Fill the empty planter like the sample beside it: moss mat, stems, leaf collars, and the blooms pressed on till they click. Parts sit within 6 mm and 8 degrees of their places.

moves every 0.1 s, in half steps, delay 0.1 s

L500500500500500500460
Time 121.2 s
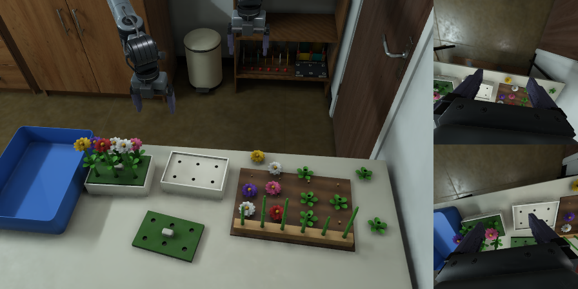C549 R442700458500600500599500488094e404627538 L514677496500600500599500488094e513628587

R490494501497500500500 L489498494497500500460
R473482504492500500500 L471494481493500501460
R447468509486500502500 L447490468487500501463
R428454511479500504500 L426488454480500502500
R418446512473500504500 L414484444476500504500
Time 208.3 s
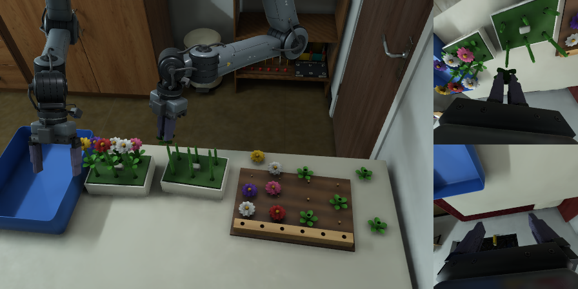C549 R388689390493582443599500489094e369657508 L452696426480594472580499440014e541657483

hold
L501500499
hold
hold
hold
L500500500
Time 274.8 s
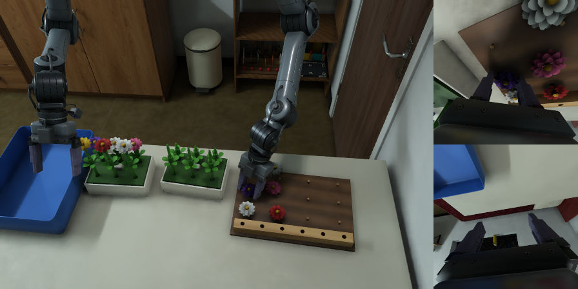C549 R387689390493582443599500489094e369657508 L512751414479594473578500438048e551651498

hold
hold
hold
L500480500
L500458503
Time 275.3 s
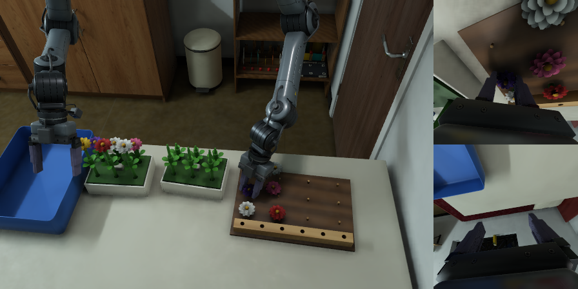C549 R387689390493582443599500489094e369657508 L512751414479594473578500438038e552651499

L497438511
L490422521e513482537
L478414529e510480543
L468412533500502500500e507482540
L457416536
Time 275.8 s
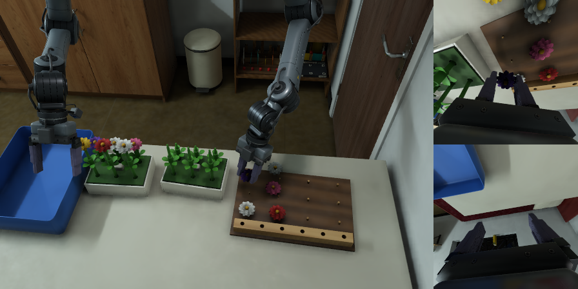C549 R388689390493582443599500489094e369657508 L509733418479594473578500438038e555647506

L445424538
L434436541
L424444539
L417456537
L411466534499502501500
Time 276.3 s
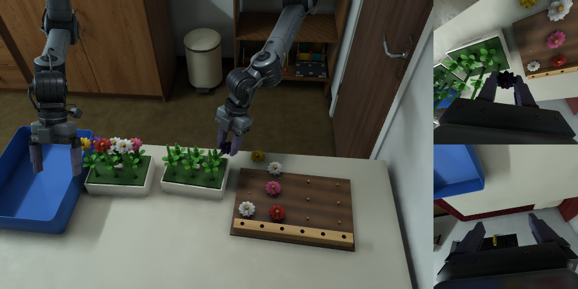C549 R388689391493582443599500489094e369657508 L493713429479594473578500437038e553644515

L410478530
L412490529
L413502527e507528403
L412510526501500501500e480534400
L420518526
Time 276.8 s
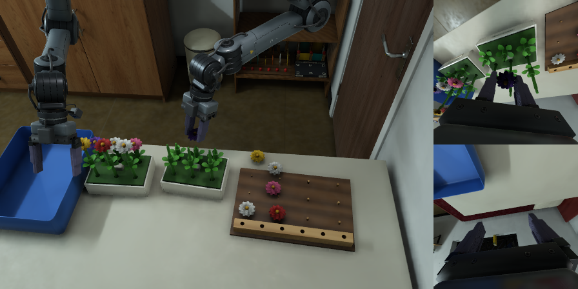C549 R388689390493582443599500489094e369657508 L469708437478594473577499436038e558648499

L440522515500502500500
L460522513
L479522509
L496516504
hold
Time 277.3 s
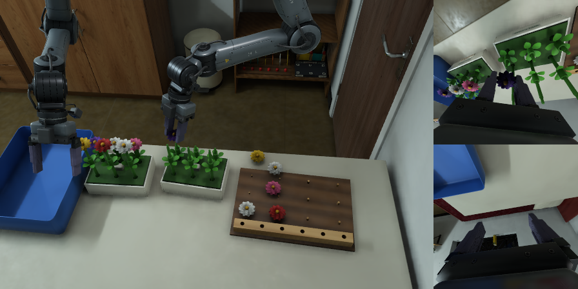C549 R387689391493582443599500489094e369657508 L455715441478594474576500435039e550654485

hold
L499500501
hold
hold
hold
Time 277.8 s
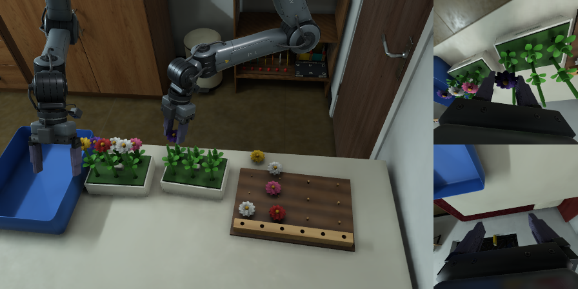C549 R387689390493582443599500489094e369657508 L455715441478594474576500436045e550654485

hold
hold
L500510497
L500520497
L500522500
L500520500
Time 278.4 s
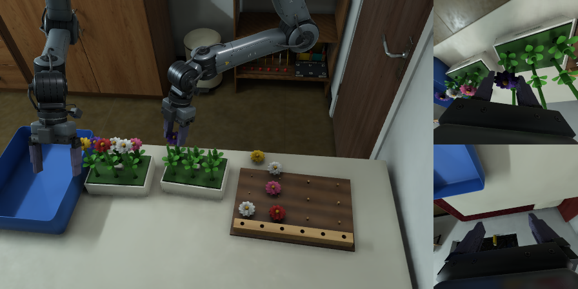C549 R387689391493582443599500489094e369657508 L455718441478594474577500436047e549654487

hold
L500502500
hold
hold
L501514501
L501526504
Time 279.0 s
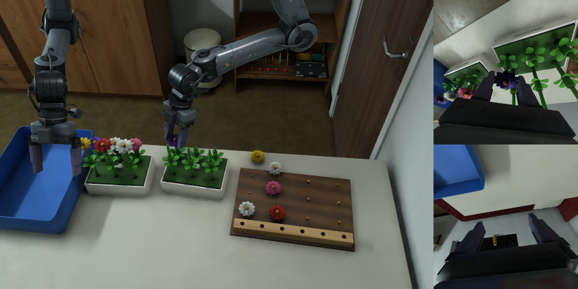C549 R388689390493582443599500489094e369657508 L455720441478594474576500436047e549654488

L501526504
L504534507
hold
hold
hold
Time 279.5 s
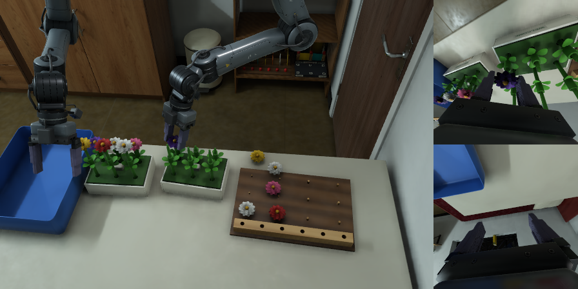C549 R388689390493582443599500489094e369656508 L454721441476593472577500436047e549654489

L507534507504500496500
hold
hold
L506516506
L504500502504500496510
L503498500
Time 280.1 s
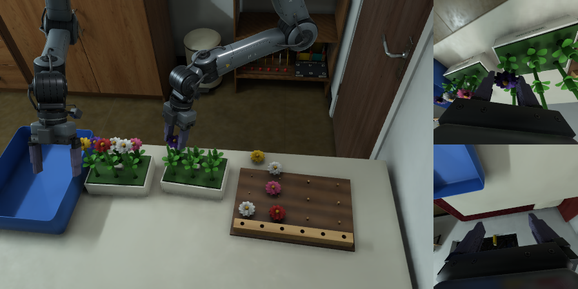C549 R387689390493582443599500489094e369657508 L454721441477593473577500436047e549654489

hold
hold
L499496499
L499480499
L503466500
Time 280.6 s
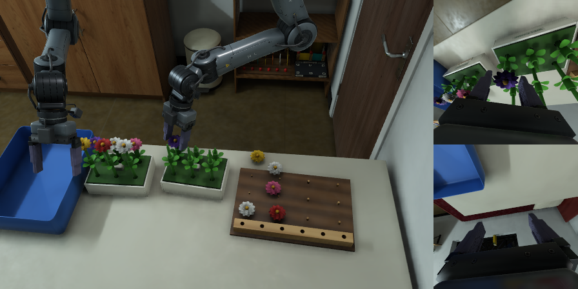C549 R388689390493582443599500489094e369657508 L455721441478594474577500436057e548654489

L517460498
L536462494499496499500
L565470488500494500500
L587480478500492500506
L597492474500492500500e533460590
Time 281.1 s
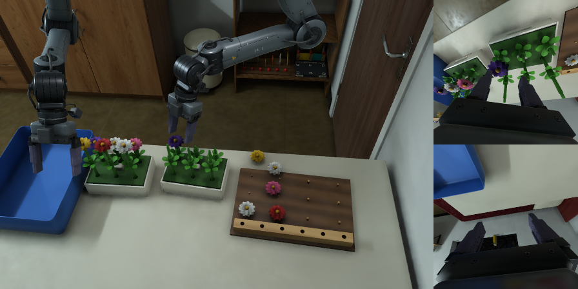C549 R387688390493582443599500489094e369657508 L463711439478594473578500438057e556650491

L594500463499492501500e509468591
L596512456500492500500
L593524456500492500500
L589534449499492499500
L582540441500492497500
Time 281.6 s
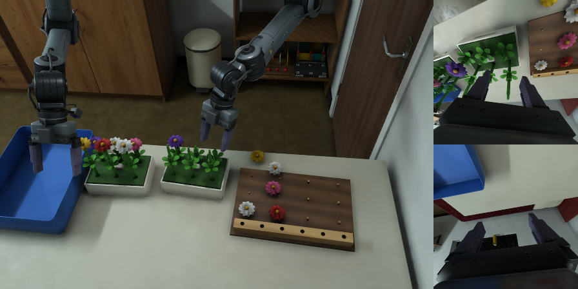C549 R387689391493582443599500489094e369657508 L489712430480594472583501444063e555644513

L568548435500492500500
L557556435500492500500
L547562433500492500500
L537566432500492500500
L526568437499494499500
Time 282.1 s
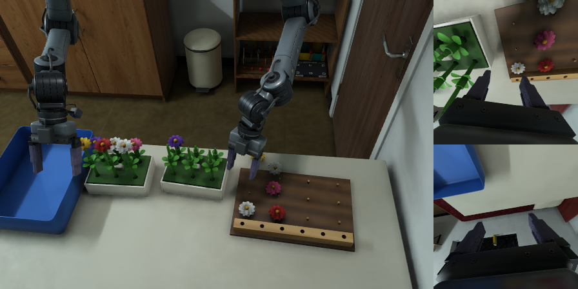C549 R388689391493582443599500489094e369657508 L507727413483594470587501451063e552649505

L513566447499494499500
L504552463
L499536479500498500500
L500520492
hold
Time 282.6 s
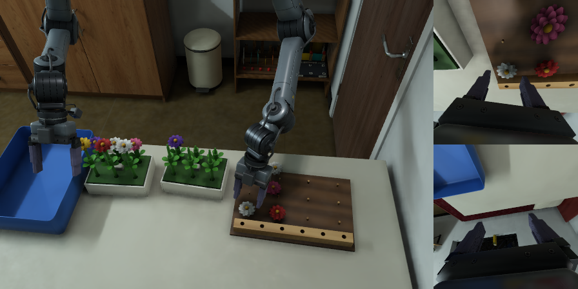C549 R387689390493582443599500489094e369657508 L510742400484594470589500455063e548654492

hold
hold
hold
L499516496
L497532491
L493536490
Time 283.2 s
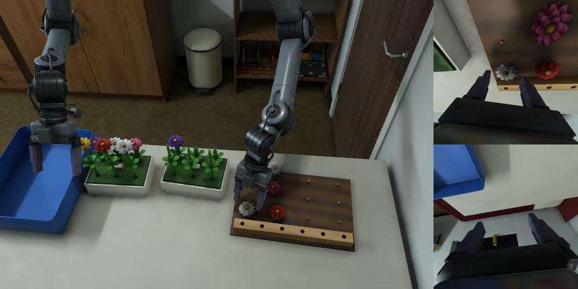C549 R388689391493582443599500489094e369657508 L510745399484594470589500455063e548654491

L495532491
L497520494
L499506499
hold
L500500500500500500472
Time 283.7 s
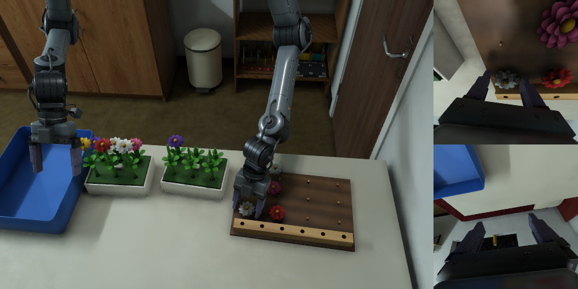C549 R387689390493582443599500489094e369657508 L509751397484594469589500455063e545656487

L500500500
hold
hold
hold
hold
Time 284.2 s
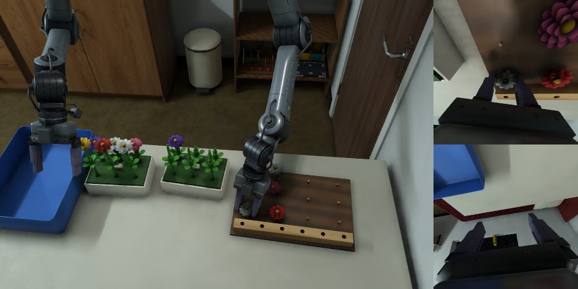C549 R387689390493582443599500489094e369657508 L509751397484594469589500455040e545656487

hold
hold
hold
L500484500500500500497
L500466503
L498456516500504500500
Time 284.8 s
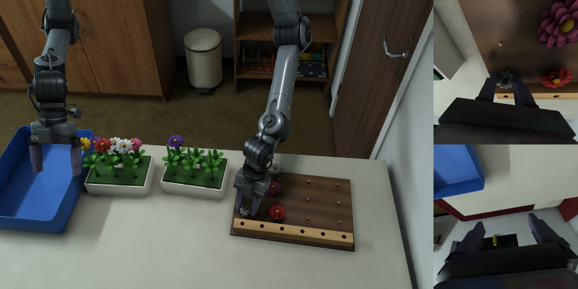C549 R387689390493582443599500489094e369657508 L509749398484594469589500455038e546655489

L494450528500510500500
L488438545500518500500
L483426560500522500500
L476422567500524500500
L467426570500524500500
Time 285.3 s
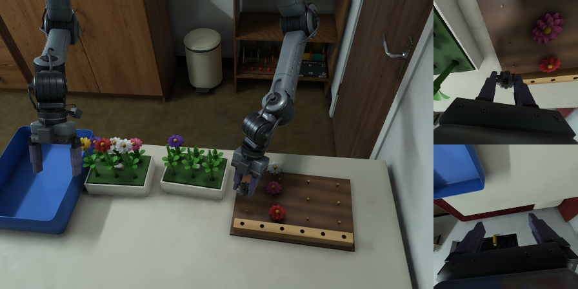C549 R388689390493582443599500489094e369657508 L506731409480594472582500443038e554650500

L457430568500526500500
L449434571503528500500
L437440568503528500500
L428450563500528500500
L416468557500528500500
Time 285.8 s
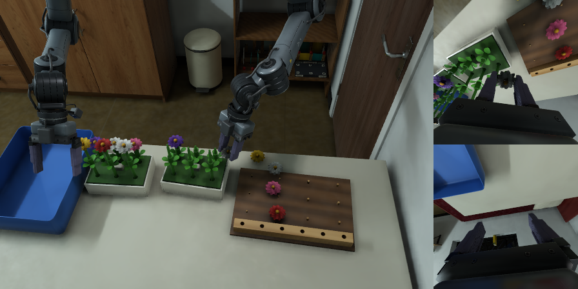C549 R388689391493582443599500489094e369657508 L494714426475594477567500426038e557646507

L410484550501528501500
L416502536501526501500
L432516521500522500500
L459524509500514500500
L482526504
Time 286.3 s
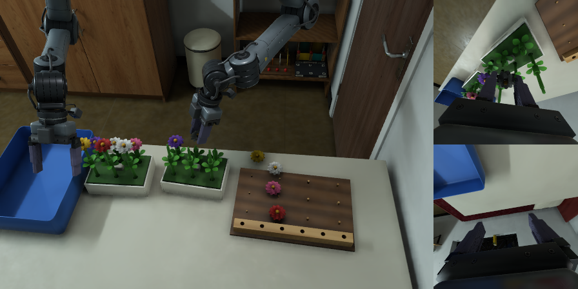C549 R387689391493582443599500489094e369657508 L472711438470594484546500411038e552649505

L496516501500502500500
hold
hold
hold
hold
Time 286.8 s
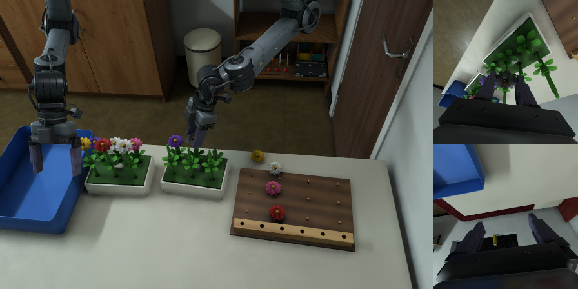C549 R387689390493582443599500489094e369657508 L470715438470594485544500410043e552650502

hold
hold
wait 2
L499512501
L499522501
L500524500
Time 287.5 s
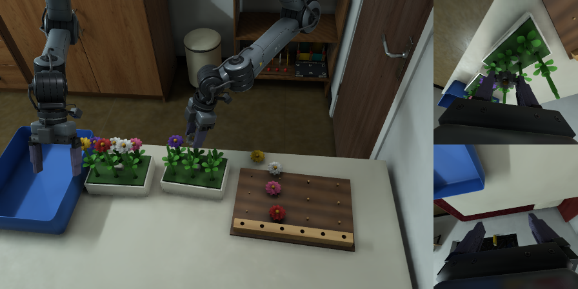C549 R388689390493582443599500489094e369657508 L470716438470594485544500410046e553650502

L501520501
L503516503
hold
hold
hold
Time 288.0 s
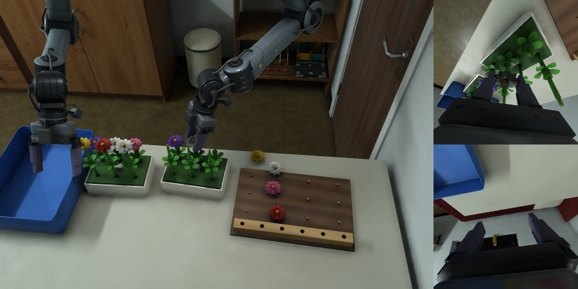C549 R388689390493582443599500489094e369657508 L469718438469594484544499410046e554649501

L503504503
L504494504
L500486503
L499480499
L499486499
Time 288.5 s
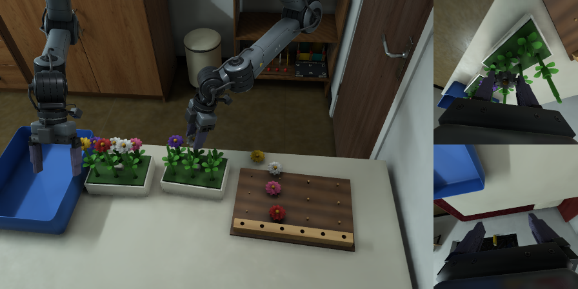C549 R388689390493582443599500489094e369657508 L470716438470594485544500410046e553650502

hold
hold
hold
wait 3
L501510499
L501522499
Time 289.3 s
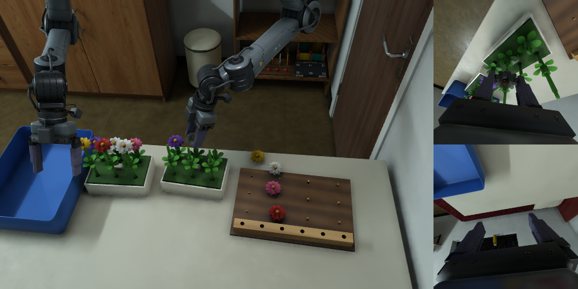C549 R388689390493582443599500489094e369657508 L470715438470594485544500410046e553650502

L499524499
L500518500
L500510500
hold
hold
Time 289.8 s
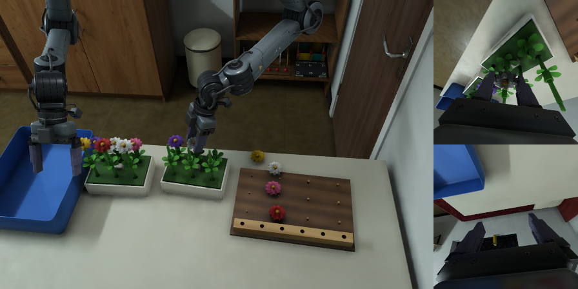C549 R388689390493582443599500489094e369657508 L470720438470594485544500410046e554649501

hold
L501514501
L501526504
L503528503500500500500
L504534507
L505536509
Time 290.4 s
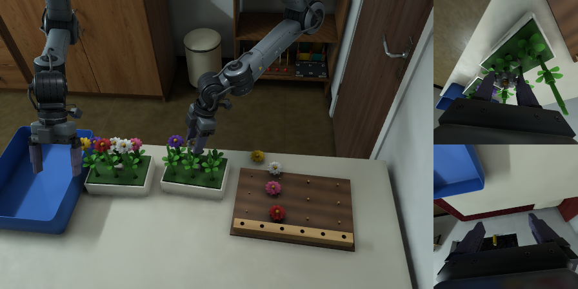C549 R388689390493582443599500489094e369657508 L469721438469594484544500410046e554649500

hold
hold
L506518506
L504502502504500496511
L503500500
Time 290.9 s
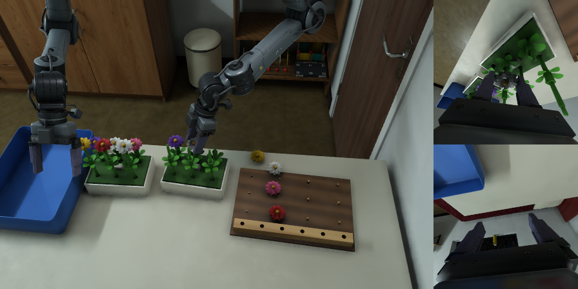C549 R387689390493582443599500489094e369657508 L470721438468593484544500410046e555649501

hold
L501500501500500497500
L500496500
L500480500
L501464499
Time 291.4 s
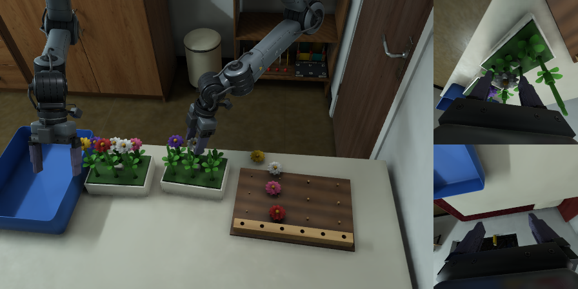C549 R387689390493582443599500489094e369657508 L470720438469594485544500410057e554649501

L510460499500498500500
L524466496500492500500
L553482491501486499500
L580496485500480500506e528472529
L595512481500476500500
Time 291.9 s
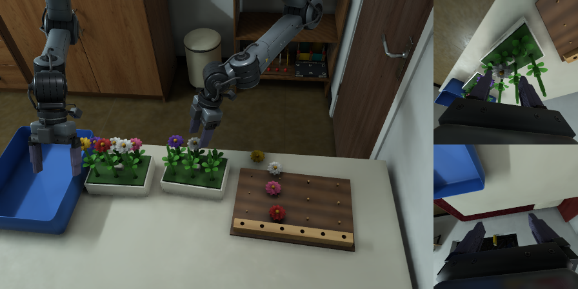C549 R387689391493582443599500489094e369657508 L476712437470594483549500413057e555648505

L600524477500474500500
L600532471500472500500
L598538470500472500500
L594546471500472500500
L591552468500470500500
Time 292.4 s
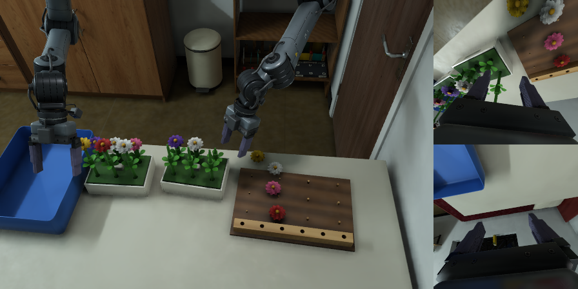C549 R388689391493582443599500489094e369657508 L506720430476594476571500429063e566638511

L586556465500468500500
L580560465499468499500
L572562468499468499500
L560560470500470500500
L539550477500480500500
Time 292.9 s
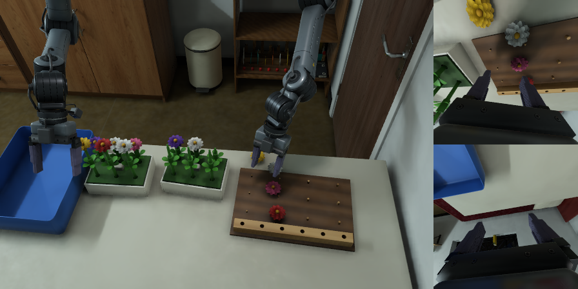C549 R388689391493582443599500489094e369657508 L528737421484594470589500454063e562641509

L519536485499488499500
L504520493
L500506500501498499500
hold
hold
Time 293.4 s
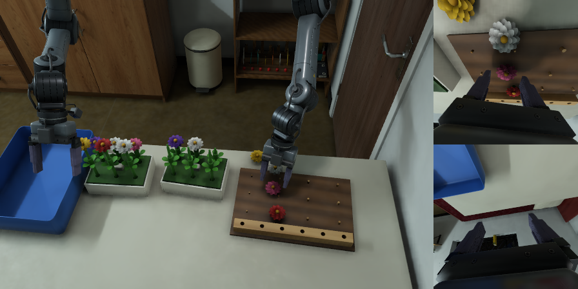C549 R387689391493582443599500489094e369657508 L532743418487594469592500461063e560643507

hold
L499516496
L497532489
L496538487
L495534491
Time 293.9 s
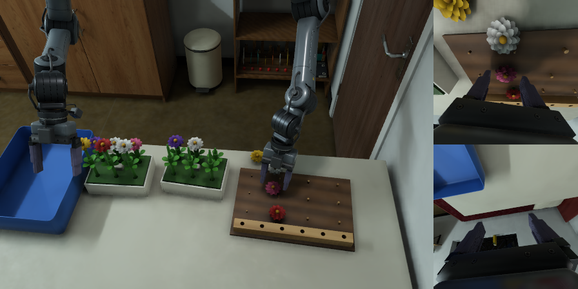C549 R387689390493582443599500489094e369657508 L531748416487594469592500461063e558646504

L497520497
hold
hold
L501500501500500500472
hold
hold
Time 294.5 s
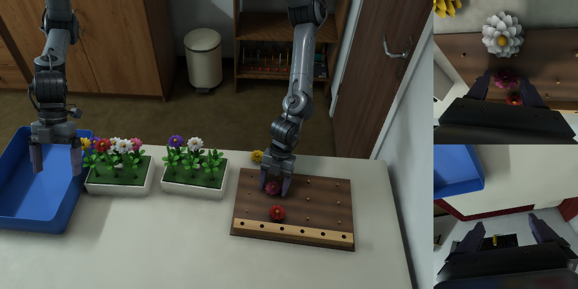C549 R387689390493582443599500489094e369657508 L531751416487594469592500461063e557647503

hold
hold
hold
hold
hold
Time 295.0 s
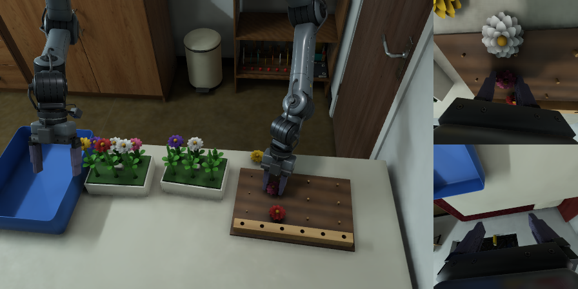C549 R387689390493582443599500489094e369657508 L531751416487594469592500461040e557647503

hold
L500480500
L496458501500504500500
L487438510500516500500
L473424518500528500500
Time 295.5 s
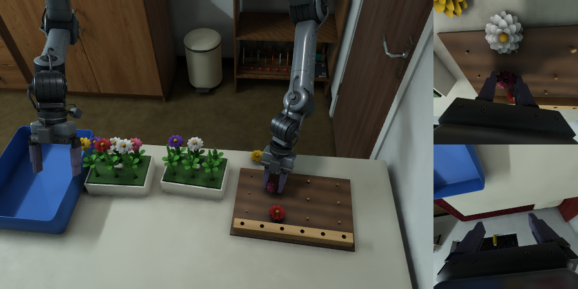C549 R387689390493582443599500489094e369657508 L531747416487594469592500460038e559645504

L453424526500534500500
L437428529500536500500
L424436533501536501500
L421444533501536501500
L418452533501536501500
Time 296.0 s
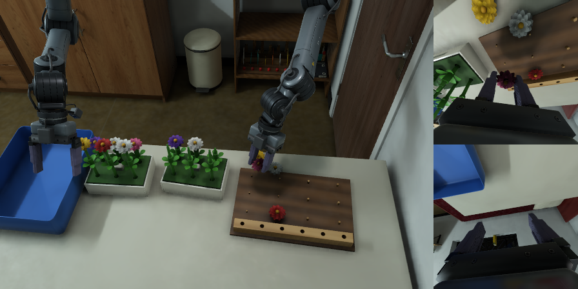C549 R388689391493582443599500489094e369657508 L517727423478594474575500434038e567639507

L416458533500536500500e492510488
L414462532500536500500e483518485
L414468532501534501500e482524478
L429476526501530501500
L444486520500524500500
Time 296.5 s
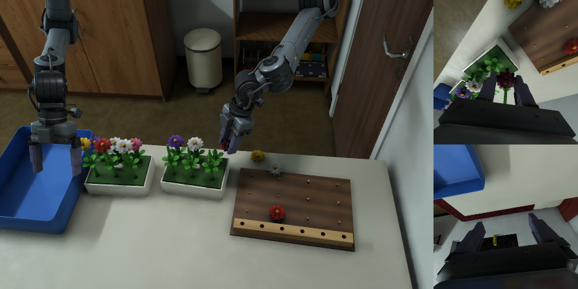C549 R387689391493582443599500489094e369657508 L493715432470594483549500413038e564642503

L464500512500514500500
L484512507500506500500
L496510501
hold
L500500500
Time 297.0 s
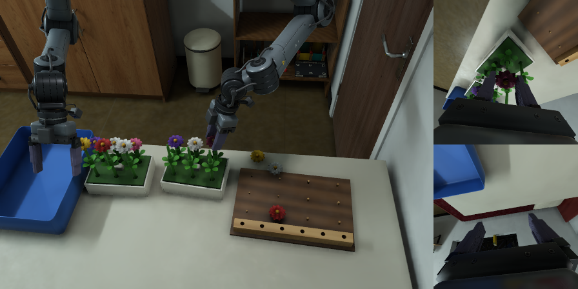C549 R388689390493582443599500489094e369657508 L485715435469594487538500407043e561645500

hold
hold
hold
hold
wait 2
L500510500
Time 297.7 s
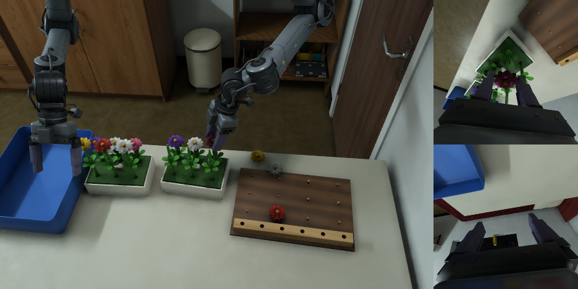C549 R387689390493582443599500489094e369657508 L485715435469594487538500407047e561645500

L500520500
L501522501
L501518501
L503514500
hold
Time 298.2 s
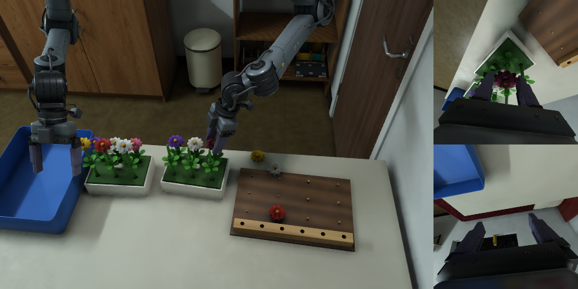C549 R388689390493582443599500489094e369657508 L485718435468594486538499407047e561645501

hold
hold
L501504504
L501494504
L501486501
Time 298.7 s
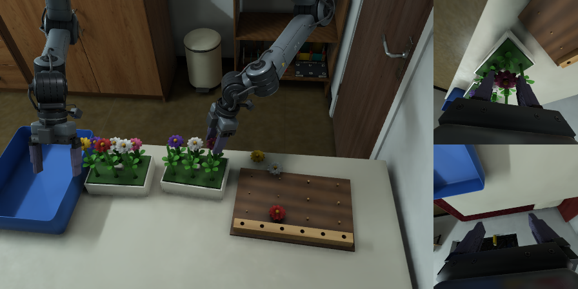C549 R387689390493582443599500489094e369657508 L485718435469594487538500407047e561645501

L501480499
hold
hold
hold
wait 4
L499510501
